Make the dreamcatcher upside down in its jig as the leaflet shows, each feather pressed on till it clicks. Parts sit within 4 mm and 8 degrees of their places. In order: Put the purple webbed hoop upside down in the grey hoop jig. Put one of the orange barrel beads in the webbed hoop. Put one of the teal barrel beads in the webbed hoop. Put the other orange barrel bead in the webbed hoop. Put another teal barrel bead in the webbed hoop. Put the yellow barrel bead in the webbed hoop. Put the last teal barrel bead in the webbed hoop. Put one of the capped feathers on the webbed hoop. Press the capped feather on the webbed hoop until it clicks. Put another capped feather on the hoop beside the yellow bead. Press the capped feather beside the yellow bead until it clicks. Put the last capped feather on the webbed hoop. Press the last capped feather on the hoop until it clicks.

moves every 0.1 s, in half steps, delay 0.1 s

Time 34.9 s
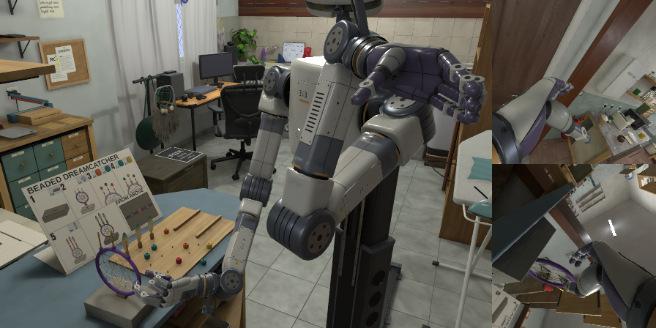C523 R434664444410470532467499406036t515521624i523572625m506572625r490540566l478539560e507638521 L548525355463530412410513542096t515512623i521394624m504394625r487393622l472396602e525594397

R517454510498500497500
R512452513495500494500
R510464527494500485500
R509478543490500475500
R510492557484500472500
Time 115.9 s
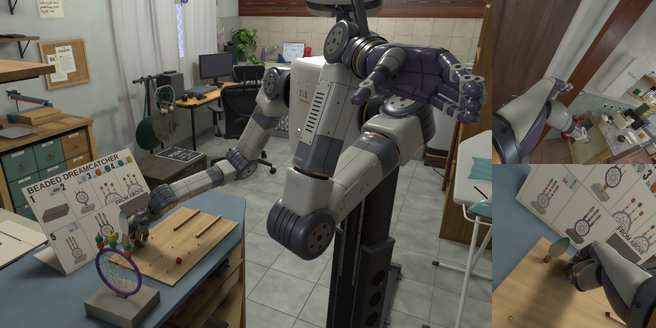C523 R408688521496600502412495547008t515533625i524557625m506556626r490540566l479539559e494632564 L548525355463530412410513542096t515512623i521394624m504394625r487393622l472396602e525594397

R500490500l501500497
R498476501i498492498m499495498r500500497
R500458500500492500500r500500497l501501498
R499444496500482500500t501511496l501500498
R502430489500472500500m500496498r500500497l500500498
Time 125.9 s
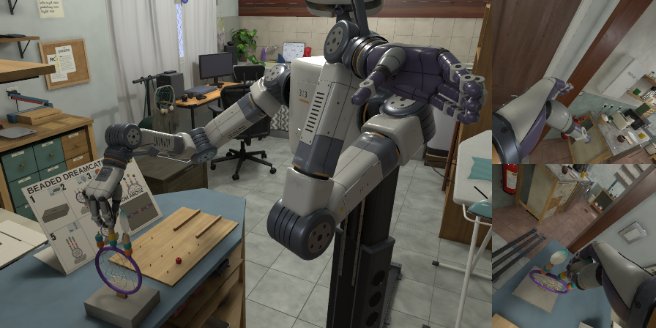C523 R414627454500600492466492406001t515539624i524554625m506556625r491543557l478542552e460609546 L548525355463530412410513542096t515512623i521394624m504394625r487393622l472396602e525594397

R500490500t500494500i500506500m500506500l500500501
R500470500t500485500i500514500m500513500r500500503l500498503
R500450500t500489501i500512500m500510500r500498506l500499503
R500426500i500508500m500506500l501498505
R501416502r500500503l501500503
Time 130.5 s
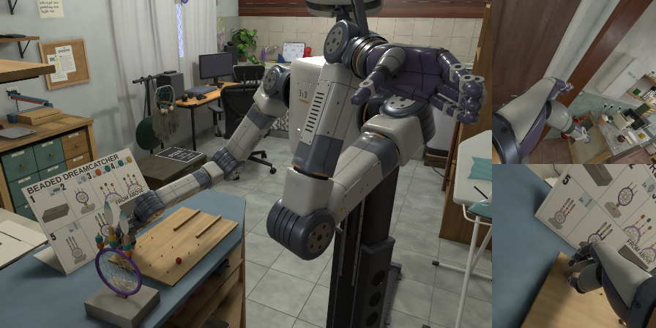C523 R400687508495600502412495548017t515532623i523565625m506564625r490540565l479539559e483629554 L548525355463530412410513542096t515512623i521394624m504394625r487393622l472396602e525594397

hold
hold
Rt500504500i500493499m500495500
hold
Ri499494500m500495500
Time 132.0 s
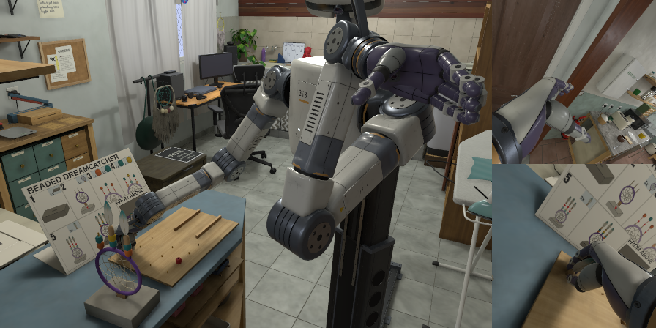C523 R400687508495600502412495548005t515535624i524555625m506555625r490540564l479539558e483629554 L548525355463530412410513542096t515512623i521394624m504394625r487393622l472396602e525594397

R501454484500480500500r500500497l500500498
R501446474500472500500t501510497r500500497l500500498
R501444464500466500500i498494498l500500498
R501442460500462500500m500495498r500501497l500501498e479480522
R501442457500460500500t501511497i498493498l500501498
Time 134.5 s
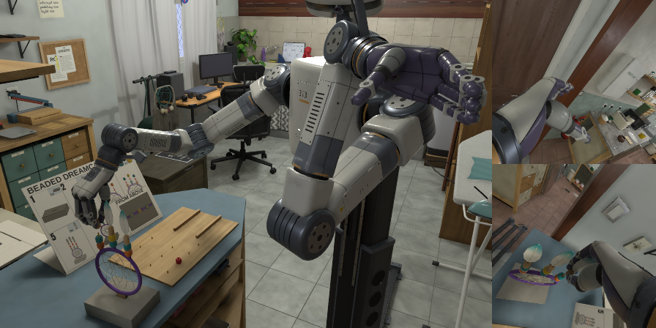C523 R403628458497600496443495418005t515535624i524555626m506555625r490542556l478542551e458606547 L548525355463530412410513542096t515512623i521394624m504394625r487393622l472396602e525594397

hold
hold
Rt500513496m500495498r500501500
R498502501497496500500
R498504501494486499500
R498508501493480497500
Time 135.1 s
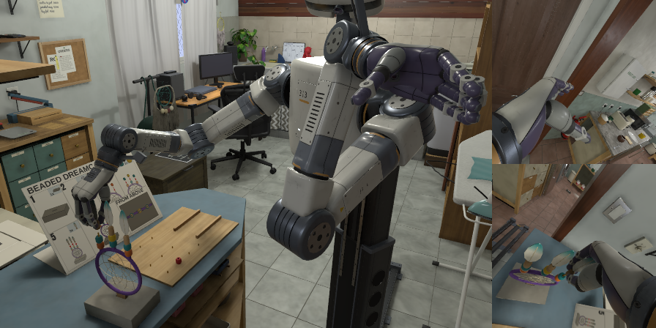C523 R403628457497600495444494418005t514535624i524555626m506555625r490543556l478542551e458606548 L548525355463530412410513542096t515512623i521394624m504394625r487393622l472396602e525594397

R500510500492478496500
R500512500494484495500
R500516500496492498500
R500518500
R501520502500498500500
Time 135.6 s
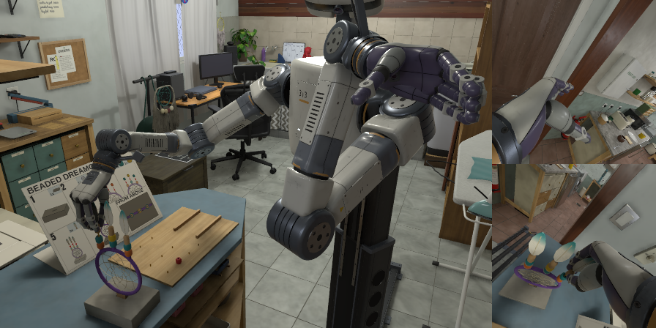C523 R403631457501599489456491411005t514535624i524555626m506555625r490543556l478542551e458606549 L548525355463530412410513542096t515512623i521394624m504394625r487393622l472396602e525594397

R500514500
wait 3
Rt501506498i499496499m500497499
Rt501500500i500500501m500499500
Rt500498500i500502500m500502500
Rt500496500i500504500m500504500
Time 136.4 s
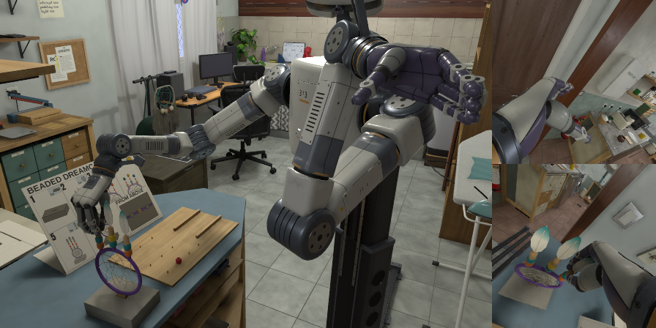C523 R403633457501599489457490410006t514534624i524556626m506555625r490543556l478542551e459607549 L548525355463529412410513542096t515512623i521394624m504394625r487393622l472396602e525594397

Rt500496500i500506500m500505500
R500502500t500497500i500504500
Rt500501500i500504499m500504500r500499502l500499503
Rt500501500r500498506
R500494500r500499505l501498506
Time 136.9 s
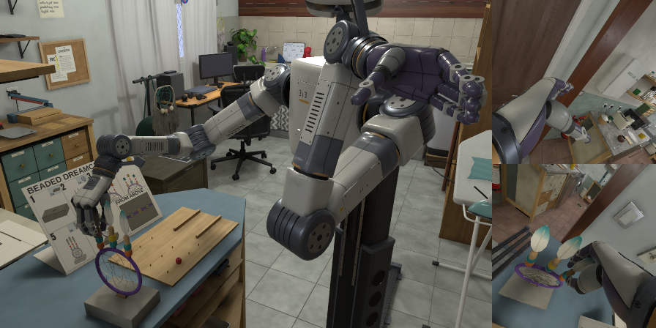C523 R403634457501599489457491410016t514530624i524561626m506561625r490543557l478541551e459607549 L548525355463530412410513542096t515512623i521394624m504394625r487393622l472396602e525594397

R500486500r500499503l500499504
R500484500t501500500r500500502l500500503
R500490500r500500502l500500502
Rr500500502
Rr500500502
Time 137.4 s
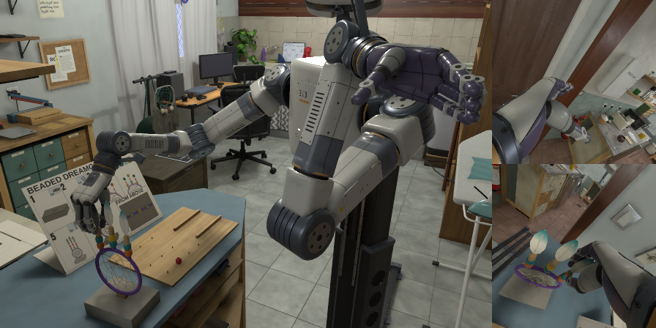C523 R403631457501599489457490410017t515531624i524563625m506563625r490541563l478540557e458606549 L548525355463530412410513542096t515512623i521394624m504394625r487393622l472396602e525594397

Rr500500502l501500501
Rt500504500i500496500m500495500r500499502l501499502
hold
Rt500504500i500495500m500495500
Rt500504500i500495500m500494500
Rt500504500i500495500
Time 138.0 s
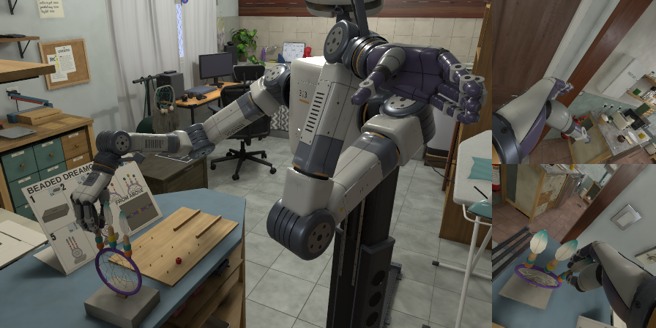C523 R403631457501599489457491410009t515534624i524559625m506558625r490540566l479539560e458606549 L548525355463530412410513542096t515512623i521394624m504394625r487393622l472396602e525594397

Rt500499500i500495500m500499500
Ri500495500
Rt500504499i500499500m500497499
Rt500510498i499499499m500495498r500500499l500501498
Ri499498498m499495498r500500497l500500497
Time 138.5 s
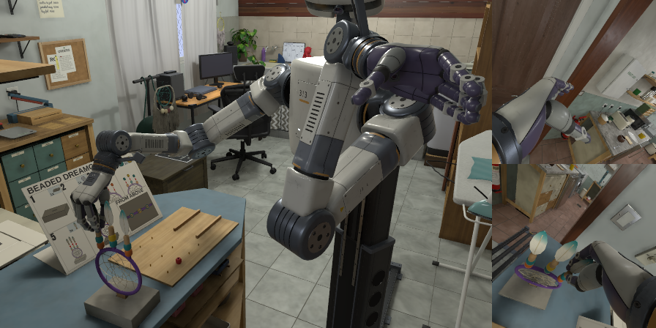C523 R403631457501599489457490410006t515534625i524553626m507555626r490540566l479539560e458606549 L548525355463529412410513542096t515512623i521394624m504394625r487393622l472396602e525594397

Ri499496498m499494498
Rt500507498r500500497l501500497
Ri499498499m500494497r500500497
Rm500494497l501501498
Rr500501498l500501498
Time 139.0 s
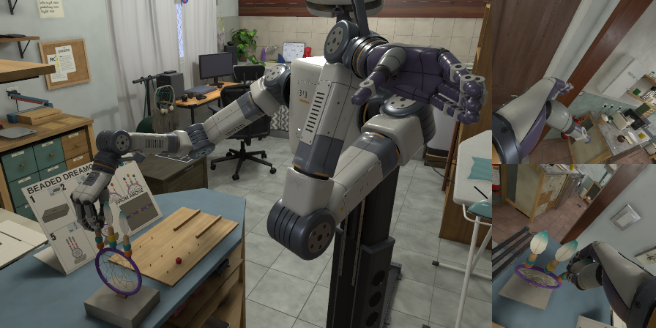C523 R403631457501599489457490410002t515537625i523553625m506555626r490540561l479539556e458606549 L548525355463529412410513542096t515512623i521394624m504394625r487393622l472396602e525594397

R500502500500496500500
R500502500500486500500t500508497m500493496r499501499
R497502500500480500500t500509497i500497499r499501498l500501499
R499500498500482500500t500511496m499492496l500501498
R499500498500488500500
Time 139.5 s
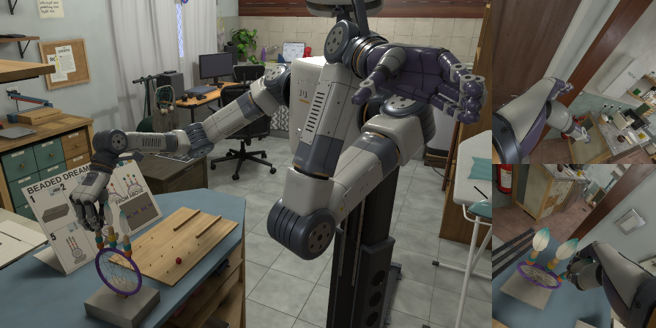C523 R403631458502599489466491406002t515537624i523553624m507555626r490541559l479541553e458606548 L548525355463529412410513542096t515512623i521394624m504394625r487393622l472396602e525594397

R500502500500492500500i499497499m499491496r500501498l500501498
Rt500507498m500492496
Rt500508498r500501498
Rt500509497i499496499r500501499
hold
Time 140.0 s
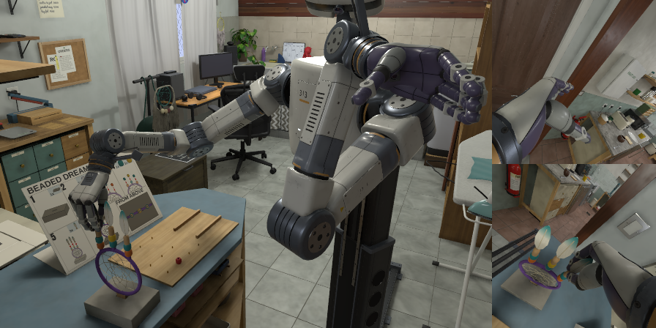C523 R403631458502599489471490405001t515538624i524553625m506554626r490542556l478542551e457605547 L548525355463529412410513542096t515512623i521394624m504394625r487393622l472396602e525594397

hold
R500510500
R500518500
R502526499
R502532499
hold
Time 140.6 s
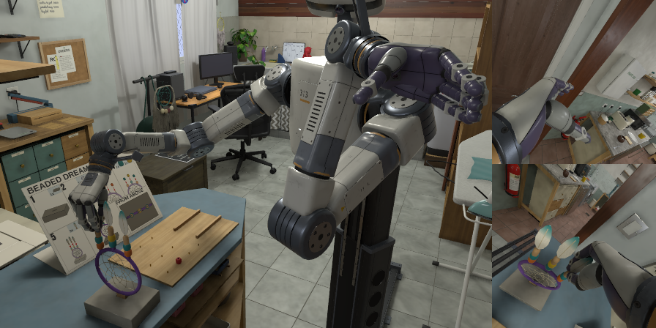C523 R403632457501599488471489405001t515538624i524553625m506554625r490543556l478542551e457605547 L549524355463529412410512542096t515512623i521394624m504394625r487393622l472396602e525594397

Rt501511497m499493498
R503518500
R503504500
R500496500t501507498i499497499m500494497
R500492500
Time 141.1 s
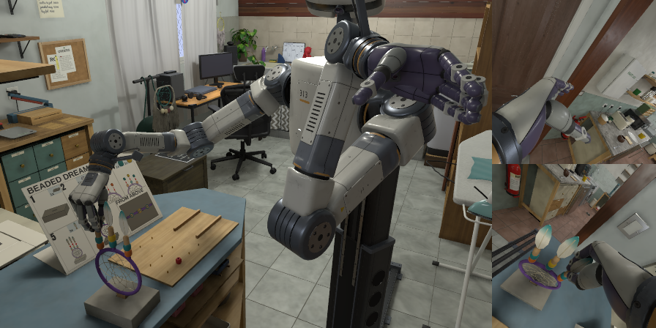C523 R403631457502599489471490405000t515539624i524553625m506554626r490543556l478542551e457605547 L548525355463529412410513542096t515512623i521394624m504394625r487393622l472396602e525594397

R500490500t501509497i499496498
R502490499t500508497
Rt500506498i499497498m500495497
R500496500i499497499
hold
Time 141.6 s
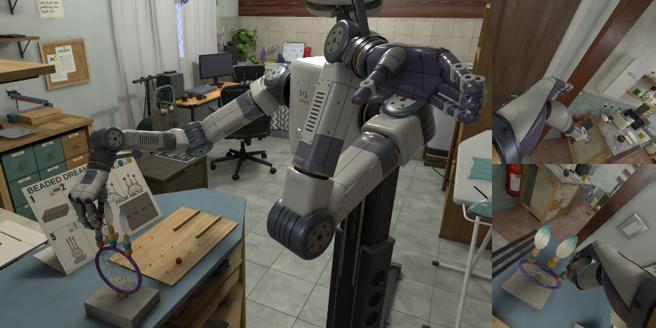C523 R403630457502599490471491405000t516539624i524554625m506554626r490543556l478542551e457604547 L548524355463529412410513542096t515512623i521394624m504394625r487393622l472396602e525594397

hold
R500500500
Rt500507497i499495498
R500502500t500505498i499497498m500496498
R500506503t500501500i500499500m500499500
R500510503t500498500i500502500m500501500
R500506503t500496500i500503500m500504500
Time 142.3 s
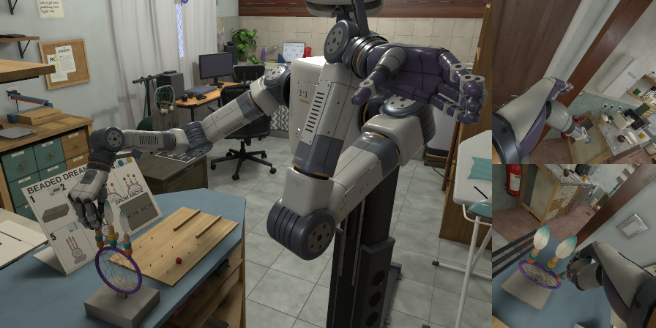C523 R403630458502599490471491405000t515539623i524555625m507554626r490543556l478542551e457604547 L548525355463530412410513542096t515512623i521394624m504394625r487393622l472396602e525594397

R500496500t500494500i500506500m500507500
R500482500t500481501i500518500m500519500r500498504l500500503e492488503
R500462500t500471501i500526501m500528500r500499503l501498505
R500438500t500471500i500526500m500524500r500498507l500499503
R500420500t500481500i500520500m500520500l501498504
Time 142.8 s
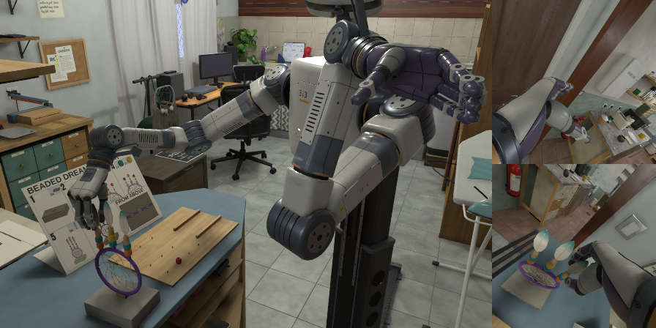C523 R403627458502599490471491405036t515521625i524572626m507572626r490541559l478541554e456603548 L548525355463530412410513542096t515512623i521394624m504394625r487393622l472396602e525594397

R501422504497500500500m500510499r500499505l500499504
R503432510496500501500r500500502l501499503
R509450526494500502500t500499500r500500502l500500502
R513466545490500503500
R520488572485502503500l500500501
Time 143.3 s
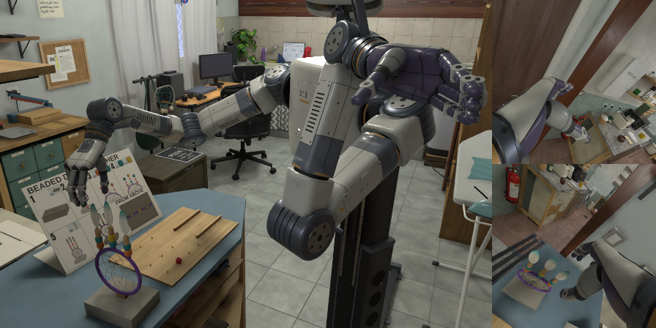C523 R404609460501599487471487405074t515502625i524592626m507591625r490540565l479539559e453597550 L548525355463530412410513542096t515512623i521394624m504394625r487393622l472396602e525594397

R527500589484502505500
R527508589484500505500
R524510574485500503500
R516508550490500503500
R508506529
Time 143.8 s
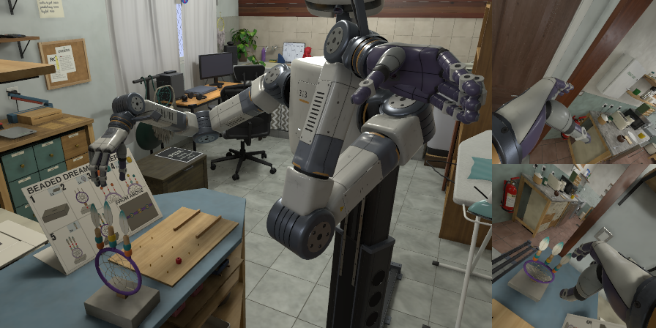C523 R410608480497596473471473408075t515502624i524592626m507591625r490540566l478539559e463602574 L548524355463529412410513542096t515512623i521394624m504394625r487393622l472396602e525594397

R503504515497500500500
R502502506
hold
hold
hold
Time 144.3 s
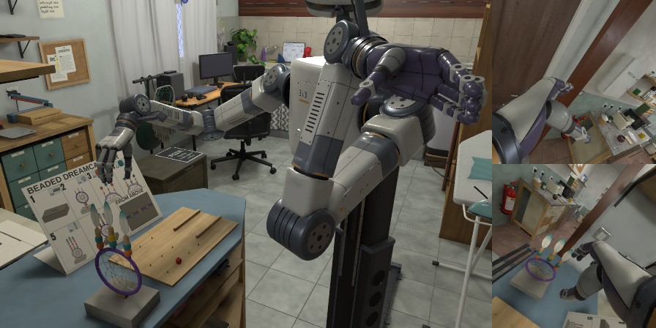C523 R411609484496595470471470409075t515502624i524592626m507591625r490540566l478539559e466602579 L548525355463530412410513542096t515512623i521394624m504394625r487393622l472396602e525594397

hold
hold
hold
hold
hold
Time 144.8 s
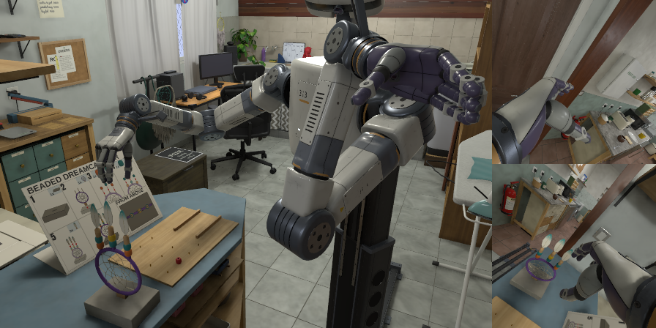C523 R411609484496595470471470409075t515502624i524592626m507591625r490540566l478539559e466602579 L548525355463530412410513542096t515512623i521394624m504394625r487393622l472396602e525594397

hold
hold
hold
hold
hold
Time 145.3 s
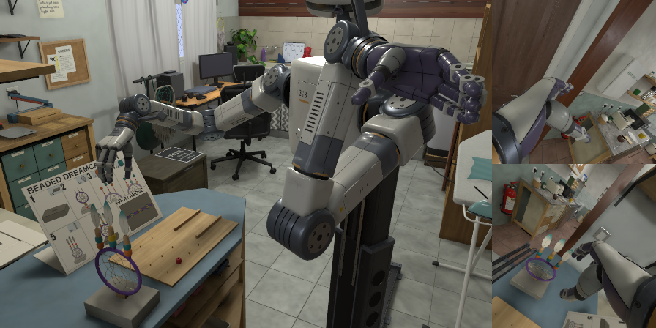C523 R411609484496595470471470409075t515502624i524592626m507591625r490540566l478539559e466602579 L548525355463530412410513542096t515512623i521394624m504394625r487393622l472396602e525594397

done
